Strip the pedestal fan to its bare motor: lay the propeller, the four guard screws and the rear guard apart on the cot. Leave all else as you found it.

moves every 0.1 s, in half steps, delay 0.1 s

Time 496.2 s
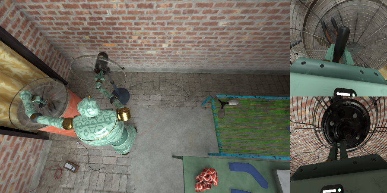C566 R352826478505497600401513505009e405820376 L201823371500600501401500483027e248773316

R503498500497506389500
R503496500496504390500
R503496500495504388500
R503496500497504389500
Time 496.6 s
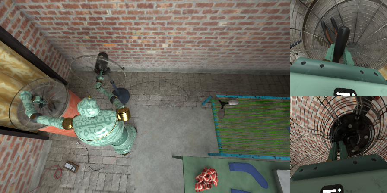C566 R352827478505498600443582504009e405820377 L201823371500600501401500483027e248773316

R504496501497506389500
R504494501497506389500
R506494499497504389500e511492515
R506494499498504390500
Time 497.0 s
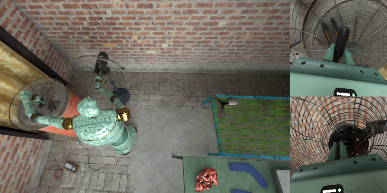C566 R352827478505498600513599501009e406819378 L201823371500600501401500483027e248773316

R506494499500504388500
R504492501498506387500
R504492501498506387500
R503492500498504390500
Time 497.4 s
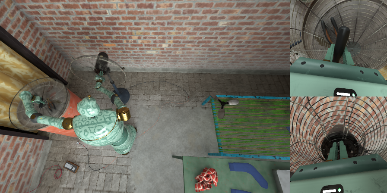C566 R352827478505498600588548496009e408816381 L201823371500600501401500483027e248772316

R503492500498504390500
R503490500497504389500
R503490500497504389500
R503490500500504388500
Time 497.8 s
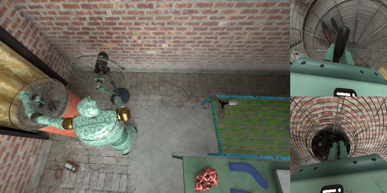C566 R352827478505498600594467495009e409815383 L201823371500600501401500483027e248772316

R503492500500504388500
R502492501498504390500
R502492501498504390500
R502492501498504387500e501480513
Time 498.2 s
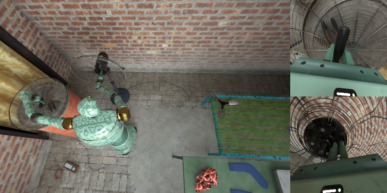C566 R352827478505498600538408496009e410813385 L201823371500600501401500483027e248772316

R501492498498504397500e501480513
R501494496500502436500e504490508
R501494491502502477500
hold
